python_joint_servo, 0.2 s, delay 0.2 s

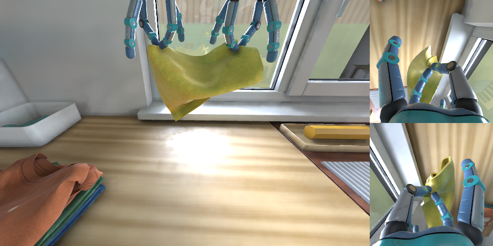R joints 112 47 -92 100 100 -75 -49, 487 -110 274, 23 -1 -97, -53 84 -14, 2, tips 0 -9 120, 75 0 122, 0 7 119, -75 0 122. L joints 135 31 -123 91 -51 53 117, 496 53 279, 23 0 -97, 57 81 14, 1, tips 0 9 120, 75 0 122, 0 -6 119, -75 0 121. Torso joints 398. Base. Head 0 30. Camera 168 0 275, 87 0 -50, 0 -100 0
right.servo_j([1.953, 0.823, -1.608, 1.749, 1.748, -1.304, -0.853])
right.gripper.move(0.002)
right.move_thumb(0.000, -0.009, 0.120)
right.move_index(0.075, 0.000, 0.122)
right.move_middle(0.000, 0.007, 0.119)
right.move_ring(-0.075, 0.000, 0.122)
left.servo_j([2.358, 0.534, -2.140, 1.581, -0.886, 0.925, 2.041])
left.gripper.move(0.001)
left.move_thumb(0.000, 0.009, 0.120)
left.move_index(0.075, 0.000, 0.122)
left.move_middle(0.000, -0.006, 0.119)
left.move_ring(-0.075, 0.000, 0.121)
torso.move(0.398)
base.move(0.000, 0.000, 0.000)
head.move(0.000, 0.524)

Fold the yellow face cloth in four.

right.gripper.move(0.000)
right.move_thumb(0.000, 0.004, 0.112)
right.move_middle(0.000, -0.009, 0.109)
left.gripper.move(0.000)
left.move_thumb(0.000, -0.003, 0.113)
left.move_middle(0.000, 0.010, 0.108)
left.move_ring(-0.075, 0.000, 0.122)
head.move(0.000, 0.523)
